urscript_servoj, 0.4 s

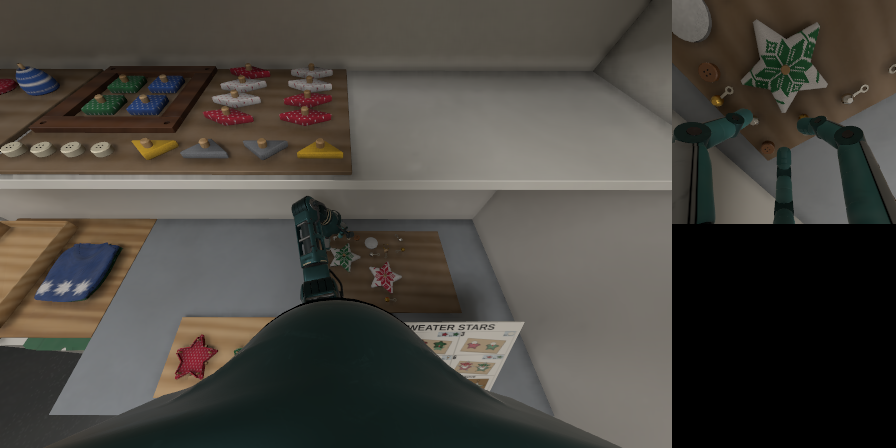R joints -12 26 75 -38 -90 -108, 543 31 74, -1 0 -100, -44 90 1, 52, tips 0 -50 152, 23 13 152, -23 13 152. Torso joints 748. Base. Camera 102 1 832, 56 0 -83, 1 -100 0
servoj([-0.2124, 0.4504, 1.3110, -0.6694, -1.5688, -1.8847])
rq_move(165)
set_thumb([0.000, -0.050, 0.152])
set_index([0.023, 0.013, 0.152])
set_middle([-0.023, 0.013, 0.152])
set_torso([0.748])
set_base([0.000, 0.000, 0.0000])

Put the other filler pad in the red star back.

servoj([0.0366, 0.5436, 1.1310, -0.6863, -1.5123, -1.8118])
rq_move(166)
set_index([0.023, 0.012, 0.152])
set_middle([-0.023, 0.012, 0.152])
set_base([0.000, 0.000, 0.0001])
